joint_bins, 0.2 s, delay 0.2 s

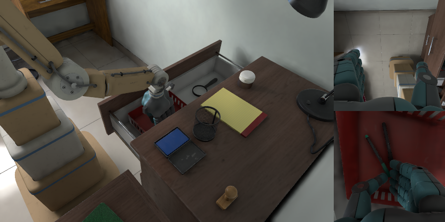R joints 13 11 57 12 -70 77, 438 -325 51, 0 0 -100, 18 -98 0, 4, tips 0 -18 180, 43 12 184, 14 12 184, -14 12 184, -43 12 184. L joints 53 15 62 17 -113 99, 654 242 446, 0 0 -100, 0 -100 0, 156, tips 0 97 180, 43 -93 183, 14 -93 183, -14 -93 183, -43 -93 183. Torso joints 661. Camera 38 -837 863, 44 49 -75, 76 -65 2

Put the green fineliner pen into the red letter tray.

131 128 120 128 133 127 0 128 126 129 128 129 128 128 129 128 128 129 128 128 129 128 128 128 127 128 128 128 255 128 128 128 128 128 128 128 128 128 128 128 128 128 128 128 128
